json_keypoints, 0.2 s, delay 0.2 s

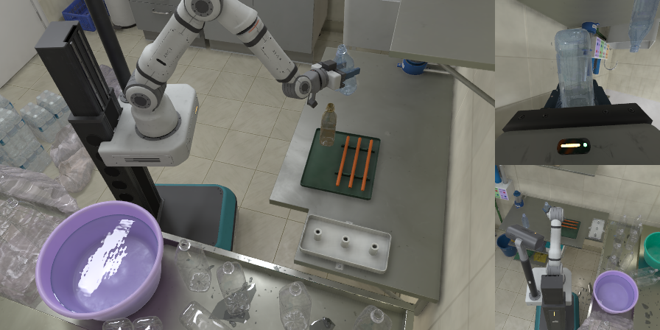R 716 104 1031, 77 61 -19, -63 76 -16, 50. Camera 526 -988 1892, -10 62 -78, 99 7 -8
{"arm": {"points": [623.5, 30.8, 1053.6, 738.2, 77.3, 1036.5, 694.0, 130.1, 1025.5]}}

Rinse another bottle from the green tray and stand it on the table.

{"arm": {"points": [610.5, 126.5, 982.2, 711.3, 193.0, 951.7, 660.1, 235.2, 947.1]}}
